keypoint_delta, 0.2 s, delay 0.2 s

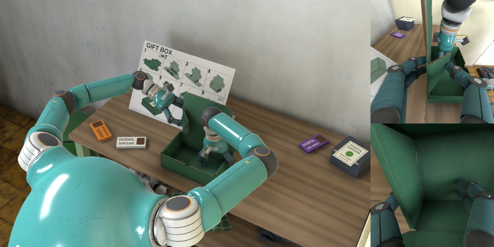R 119 1246 1217, 12 99 0, -84 11 52, 100, tips 0 -59 146, 12 57 147, -12 58 147. L 10 1114 1331, 78 41 -47, -52 1 -85, 35, tips 0 35 145, 12 -17 147, -12 -17 147. Base. Camera 2032, 0 65 76, 100 0 0

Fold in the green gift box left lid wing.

R497509501509496494500504501t500500500i500512499m500500500 L502501501504499506497499496t500500500i500503500m500509500 B500500500
